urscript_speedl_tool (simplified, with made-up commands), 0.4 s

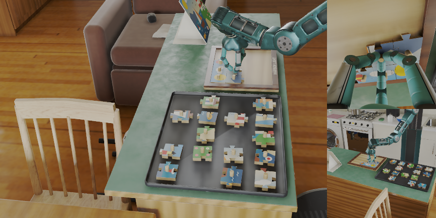R 217 841 1457, 0 100 0, -77 0 -64, 7, tips 0 -12 152, 10 6 151, -10 6 152. Base. Camera 879, -4 57 82, 100 7 0

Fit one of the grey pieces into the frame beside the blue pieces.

speedl(in_tool([0.000, 0.001, 0.000, 0.00, 0.00, 0.00]), a=5)
rq_move(231)
set_thumb([0.000, -0.029, 0.009])
set_index([0.033, 0.018, 0.014])
set_middle([-0.028, 0.017, 0.012])
set_base([0.000, 0.000, 0.000])
